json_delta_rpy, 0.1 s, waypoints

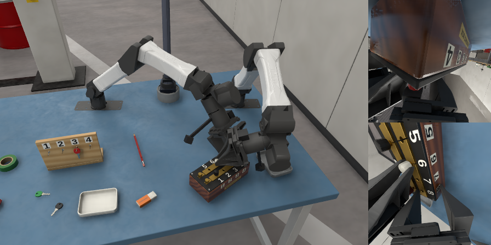R 414 200 834, 37 47 -80, -64 -50 -59, 49. L 465 167 853, -5 -93 -36, 100 -6 1, 14. Camera 1058 46 1504, -77 2 -64, 2 100 0

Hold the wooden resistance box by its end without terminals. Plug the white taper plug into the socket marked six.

{"right": {"grip": 0.65}, "left": {"rotation": {"roll": -0.1, "pitch": 0.7, "yaw": 0.0}, "grip": 0.29}}
